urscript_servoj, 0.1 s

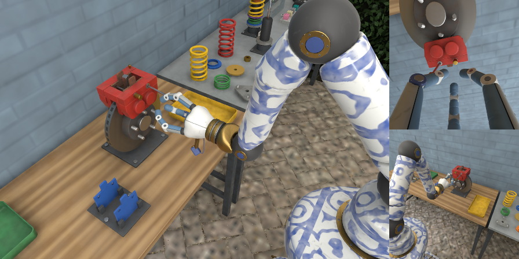R joints -8 37 -4 135 5 -82 -47, 625 21 271, 100 0 1, -1 75 66, 26, tips 0 -21 147, 18 11 147, -18 10 147. Torso joints 533. Base. Camera 211 469 780, 41 -58 -70, -83 -56 -2
servoj([-0.1394, 0.6371, -0.0768, 2.3504, 0.0802, -1.4227, -0.8141])
rq_move(208)
set_thumb([0.000, -0.021, 0.147])
set_index([0.018, 0.011, 0.147])
set_middle([-0.018, 0.010, 0.147])
set_torso([0.533])
set_base([0.000, 0.000, 0.0000])

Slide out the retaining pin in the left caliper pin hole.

servoj([-0.1350, 0.6850, -0.0759, 2.1787, 0.0785, -1.2957, -0.8113])
rq_move(209)
set_index([0.018, 0.010, 0.147])
set_base([0.000, 0.000, 0.0001])
